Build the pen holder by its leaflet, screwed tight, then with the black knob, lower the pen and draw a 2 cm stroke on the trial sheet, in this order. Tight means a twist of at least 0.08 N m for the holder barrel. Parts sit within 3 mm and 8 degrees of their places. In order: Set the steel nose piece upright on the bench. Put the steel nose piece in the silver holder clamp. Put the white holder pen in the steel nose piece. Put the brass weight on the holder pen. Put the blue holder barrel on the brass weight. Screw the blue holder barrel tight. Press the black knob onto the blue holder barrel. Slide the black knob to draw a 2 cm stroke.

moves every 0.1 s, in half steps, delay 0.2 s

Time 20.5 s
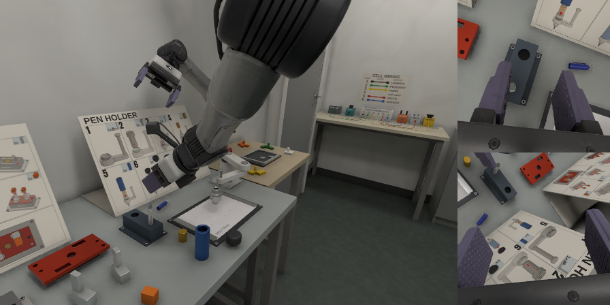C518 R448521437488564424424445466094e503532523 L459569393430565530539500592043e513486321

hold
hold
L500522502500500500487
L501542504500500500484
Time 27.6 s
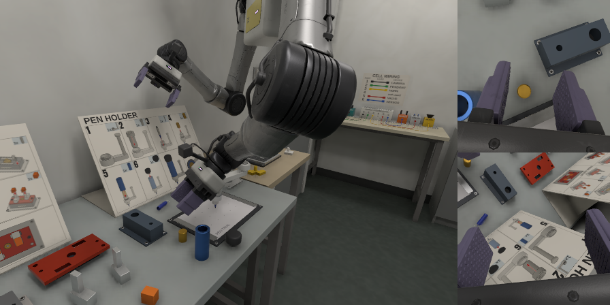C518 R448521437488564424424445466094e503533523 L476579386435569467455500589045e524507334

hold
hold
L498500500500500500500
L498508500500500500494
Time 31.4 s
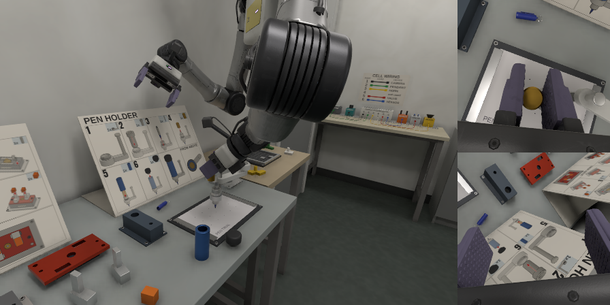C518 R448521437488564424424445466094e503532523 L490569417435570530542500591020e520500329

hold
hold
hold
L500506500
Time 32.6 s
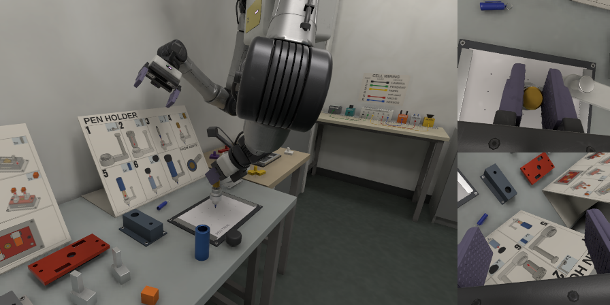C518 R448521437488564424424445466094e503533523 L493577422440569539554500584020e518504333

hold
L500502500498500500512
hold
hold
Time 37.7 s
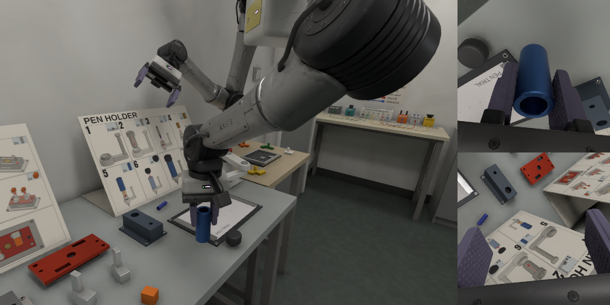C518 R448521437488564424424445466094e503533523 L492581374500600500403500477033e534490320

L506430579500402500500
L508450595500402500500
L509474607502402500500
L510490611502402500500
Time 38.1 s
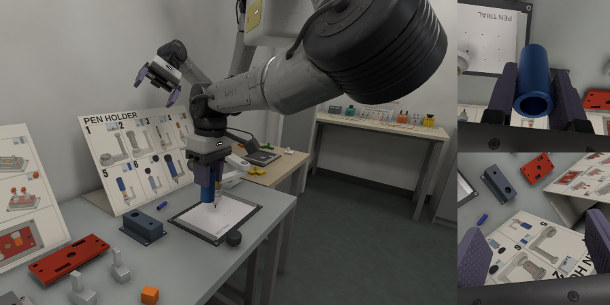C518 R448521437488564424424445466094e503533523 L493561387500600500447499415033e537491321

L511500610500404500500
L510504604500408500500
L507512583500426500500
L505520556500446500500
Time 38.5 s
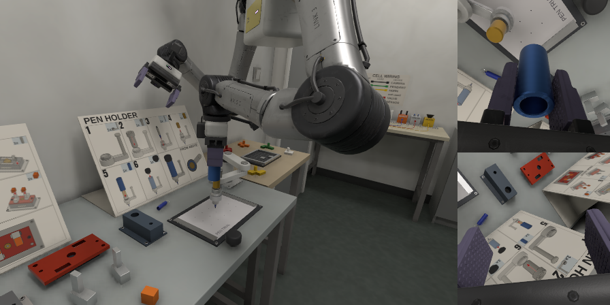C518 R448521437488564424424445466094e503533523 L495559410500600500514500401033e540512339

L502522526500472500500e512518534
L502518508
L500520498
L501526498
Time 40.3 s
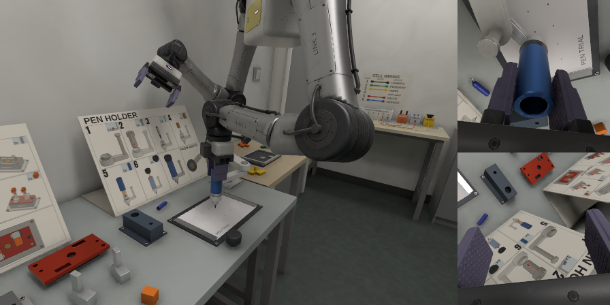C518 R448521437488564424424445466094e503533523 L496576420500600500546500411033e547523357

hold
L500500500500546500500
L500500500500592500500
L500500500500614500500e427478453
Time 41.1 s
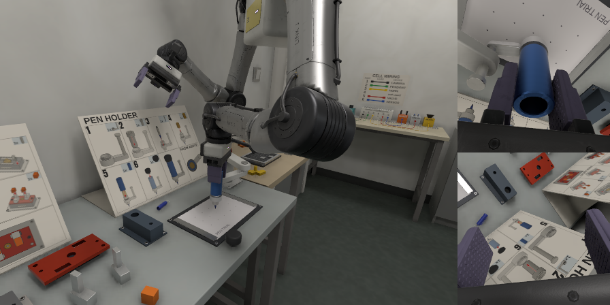C518 R448521437488564424424445466094e503533523 L496576420500600500464500407033e534519349

L500500500500616500500
L500502500500616500500e432474483
L500502500500614500500
L500500500500614500500
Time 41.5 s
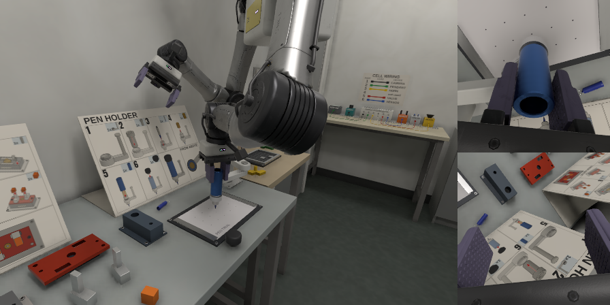C518 R448521437488564424424445466094e503533523 L496576420500600500406500465033e521514344

L500500500500614500500
L500502500500616500500
L500502500500616500500
L500500500500614500500
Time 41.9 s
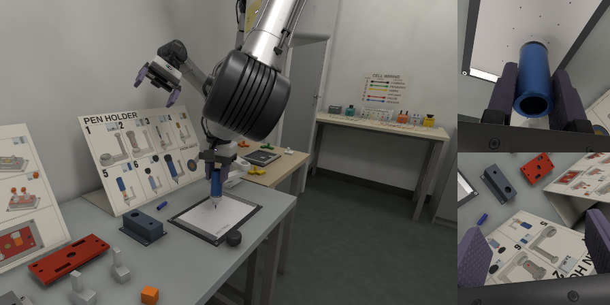C518 R448521437488564424424445466094e503533523 L496576420500600500411500545033e508509342

L500500500500614500500e429468511
L500500500500616500500
L498500500500616500500
L498502500500616500500
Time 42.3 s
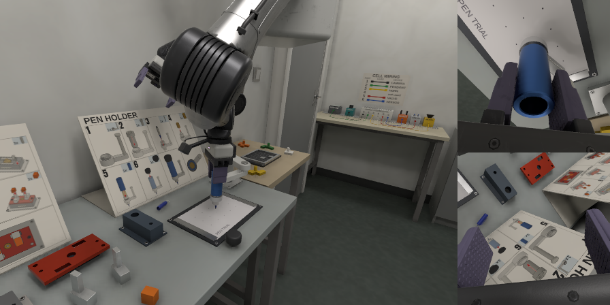C518 R448521437488564424424445466094e503533523 L496577420500600500474500597033e494503343

L500502500500614500500
L500500500500614500500e468484514
L500500498500614500500e497498503
L502502500500616500500e487492507
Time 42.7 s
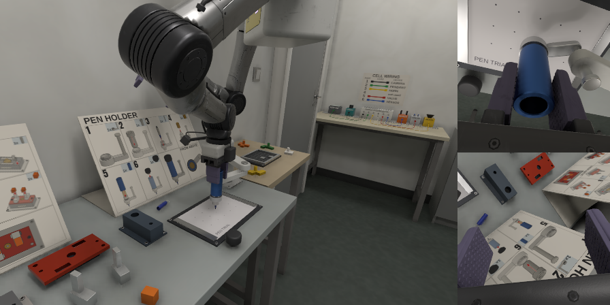C518 R448521437488564424424445466094e503533523 L496577420500600500555500584033e479496348

L500502500500608500510
L498502500500568500500
L498500500500526500500
hold
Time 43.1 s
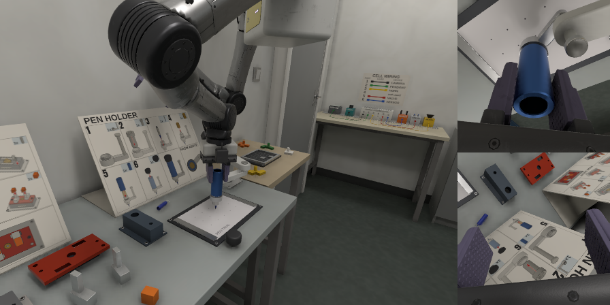C518 R448521437488564424424445466094e503532523 L496577420500600500598500521033e475493351

hold
hold
hold
hold
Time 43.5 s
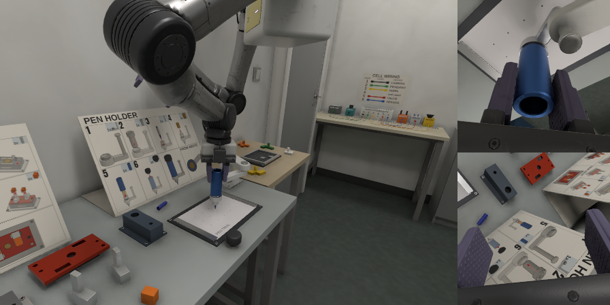C518 R448521437488564424424445466094e503532523 L496577420500600500599500516033e472492352

hold
hold
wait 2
L500500500500454500500
L500500500500408500500
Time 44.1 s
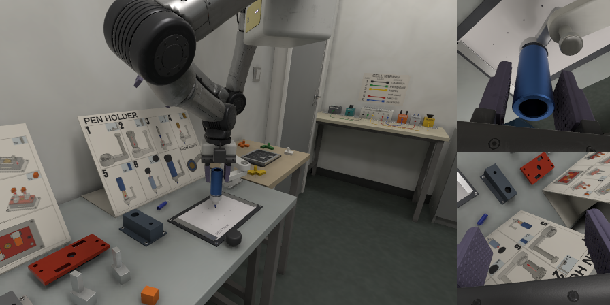C518 R448521437488564424424445466094e503532523 L496577420500600500599500516043e473492352

L501502498500388500500
L500502500500388500500
L500500500500388500500
L500500500500386500500
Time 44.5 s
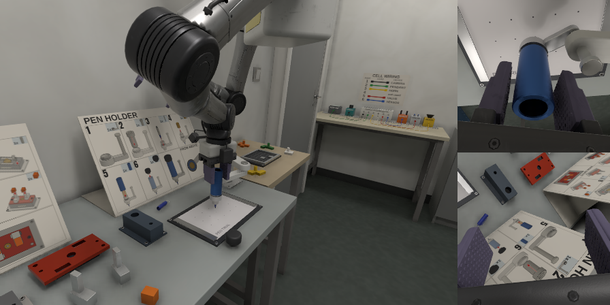C518 R448521437489564424424445466094e503532523 L496577420500600500570500571043e482497347

L502500500498386500500
L500500500498386500500
L500500502500386502500
L500500500500388502500
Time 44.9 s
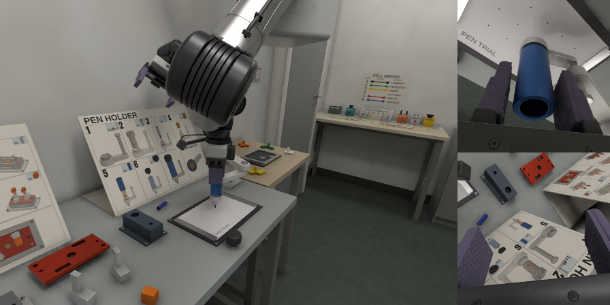C518 R448521437489564424424445466094e503532523 L496577420501600500495500600043e496504343

L500500500500388500500
L500500500500386500500
L500502500500386500500
L500502500500386500500
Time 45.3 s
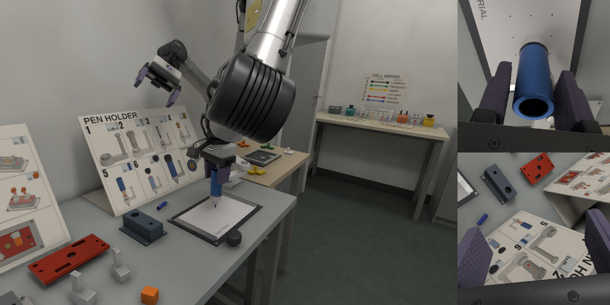C518 R448521437489564424424445466094e503532523 L496577420500600500424500564043e509510342

L500500500498388500500
L500500502498388500500
L500500502500386500500
L500500500500386502500
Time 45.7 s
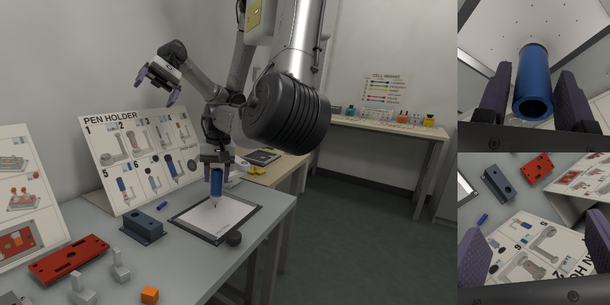C518 R448521437489564424424445466094e503532523 L496577420500600500400500498043e523515344

L500500500500386500500
L500500502500388500500
L500500500498388500500
L500500500498388500500
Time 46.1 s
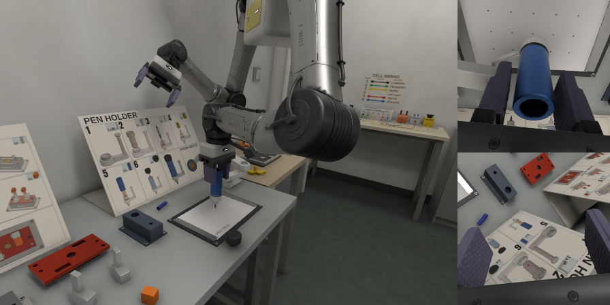C518 R448521437489564424424445466094e503532523 L496577420501600500443501418043e536520350

L500500500500386500500
L500500500500394502486e562514553
L502500500498434500500
L500500500498476500500
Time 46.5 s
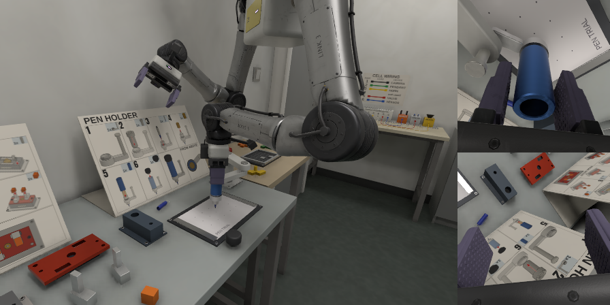C518 R448521437489564424424445466094e503532523 L496577420500600500521500402043e551524360

hold
hold
hold
hold
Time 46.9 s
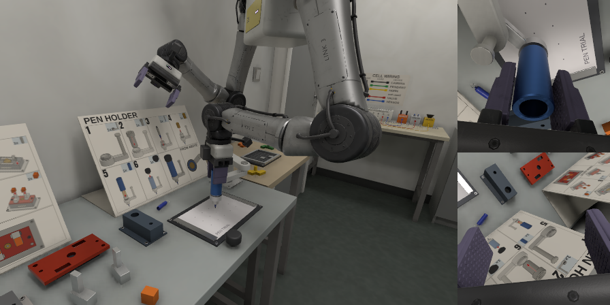C518 R448521437488564424424445466094e503533523 L496577420500600499540499408033e556525365

hold
L500500500500500500494
hold
L500500500500508500500
L500502502500546500500
L500502502500586500500
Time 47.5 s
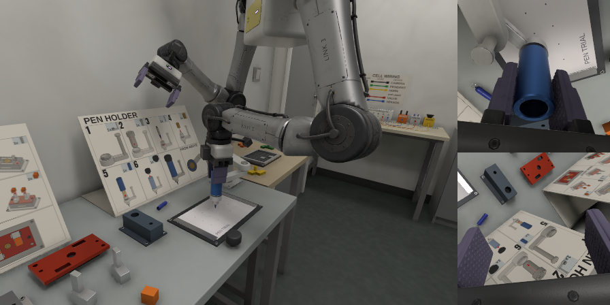C518 R448521437488564424424445466094e503533523 L496577420500600500539500408032e556525365

L500500500500608500500
L500500500500614500500
L500502500500614500500
L500502500500614500500
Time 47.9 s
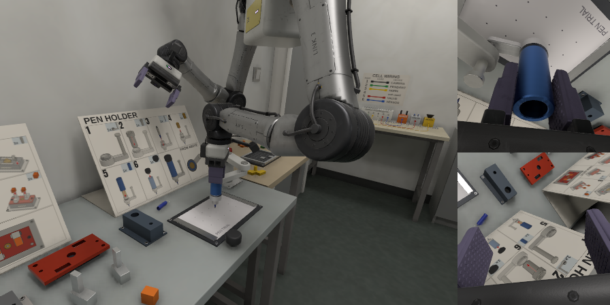C518 R448521437488564424424445466094e503533523 L496577420500600500478500402032e547523357

L500500500500612500500
L500500500500614500500
L500500502500614500500
L500502502500612500500e431476479
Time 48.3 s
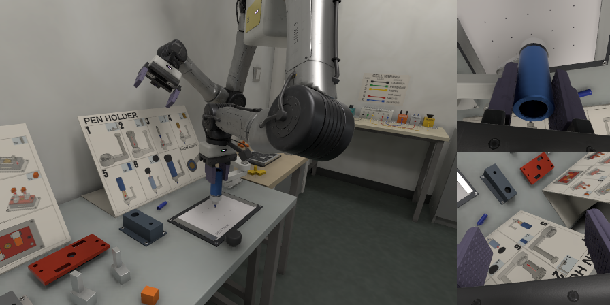C518 R448521437488564424424445466094e503533523 L496577420500600500413500450032e533519348

L500502502500612500500
L500500502500614500500
L500500502500614500500
L500500502500614500500
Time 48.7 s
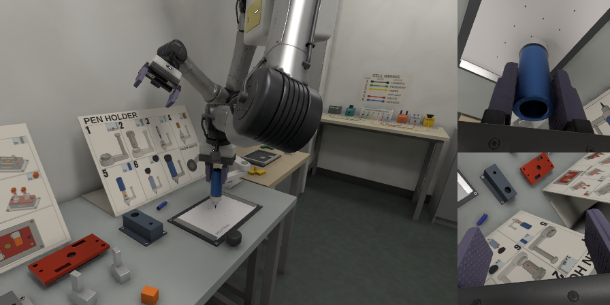C518 R448521437488564424424445466094e503533523 L496577420500600500404500530032e519514343

L500502500500614500500
L498500500500612500500
L498500500500612500500
L500500500500614502500
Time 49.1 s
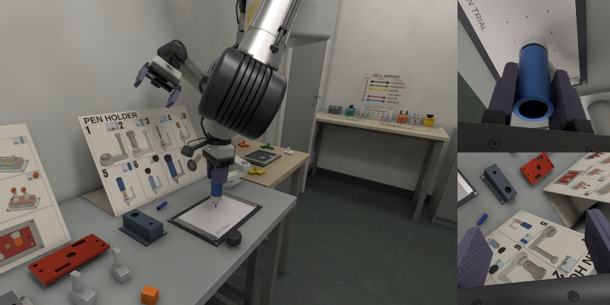C518 R448521437488564424424445466094e503533523 L496577420500600500457500591032e506509342

L500502500500614502500
L500502500500614500500
L500500500500612500500
L500500500500612500500
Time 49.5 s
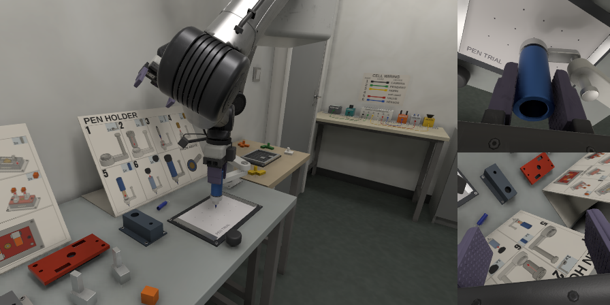C518 R448521437488564424424445466094e503533523 L496577420500600500538500593032e493503343

L500500500500614500500
L498500499500606500511
L498500499500568500500
hold
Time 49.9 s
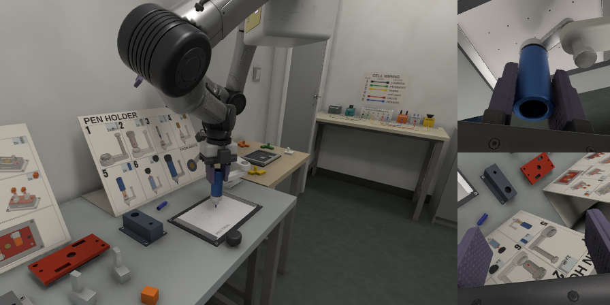C518 R448521437488564424424445466094e503533523 L496577420500600500594500535032e479496349

hold
hold
hold
L500500502500500500500
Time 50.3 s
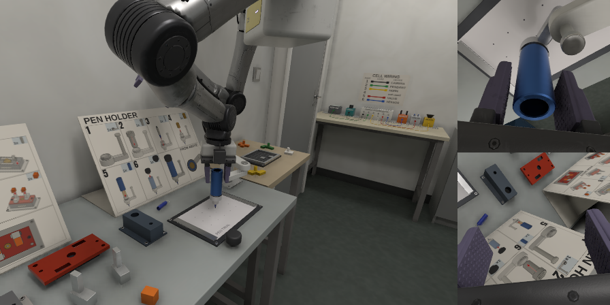C518 R448521437488564424424445466094e503533523 L496577420500600500599500516043e473492352

hold
L500500500
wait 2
L500500500500454500500
L500500502500408500500
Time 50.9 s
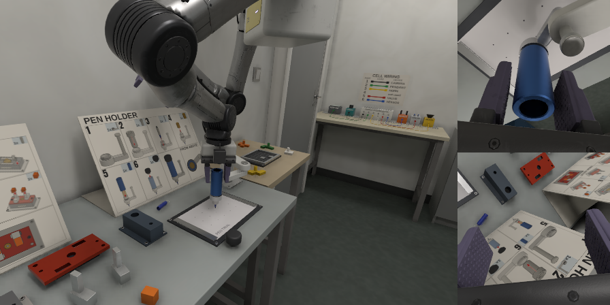C518 R448521437488564424424445466094e503533523 L496577420500600500599500516043e473492352

L504502499500386500500
L502500500500386500500
L500500498500388500500
L500500500500388500500
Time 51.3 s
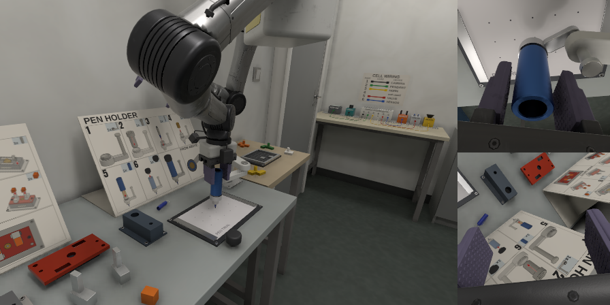C518 R448521437489564424424445466094e503533523 L496577420500600500570500571043e482498347

L500502500500386500500
L500500500500386502500
L500500500499386502500
L500500500498388500500
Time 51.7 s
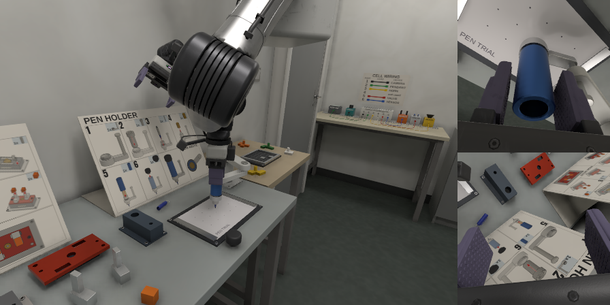C518 R448521437489564424424445466094e503533523 L496577420501600500495500600043e497504343

L500500500500388500500
L500500500500386500500
L500500500500386500500
L500502502500386500500
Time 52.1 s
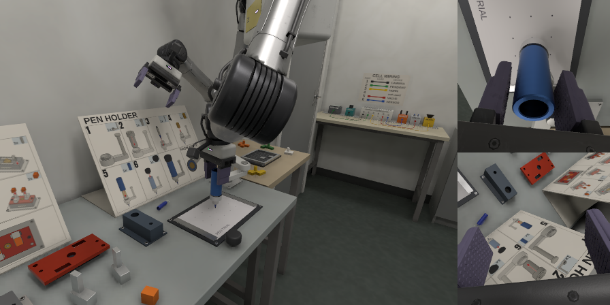C518 R448521437488564424424445466094e503533523 L496577420500600500424500564043e510510342

L500500502500386500500
L500500500500388502500
L500500500499388502500
L500500500498388500500
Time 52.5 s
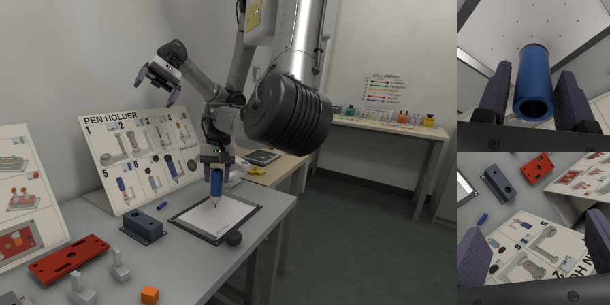C518 R448521437489564424424445466094e503533523 L496577420500600500401501487043e523515345

L500500502500386500500
L500500500500386500500e561518533
L500500500500386500500
L500500500500388500500
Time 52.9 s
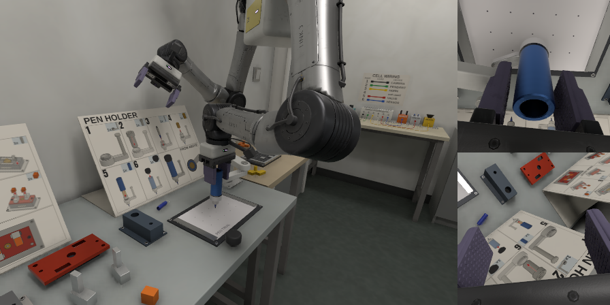C518 R448521437489564424424445466094e503533523 L496577420500600500442500418043e537520350

L500502502500388500500
L500500500498394500485
L500500500498432500500
hold
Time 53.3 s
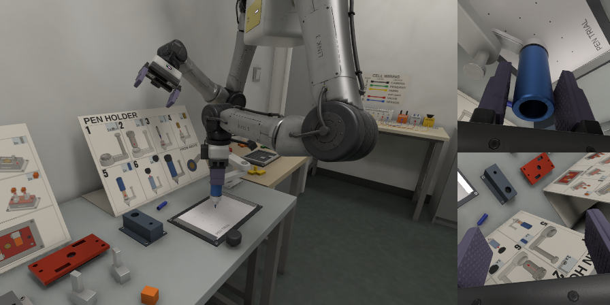C518 R448521437489564424424445466094e503532523 L496577420501600500520500402043e551524360

L498500499500498502500
hold
L500500500500500500500
hold
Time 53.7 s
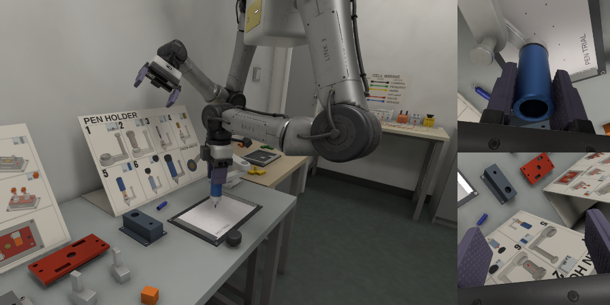C518 R448521437488564424424445466094e503532523 L496577420500600500540500408033e556525365

L500500500500500500494
L500500500500508500500
L500500502500546500500
L500500502500588500500e442488446
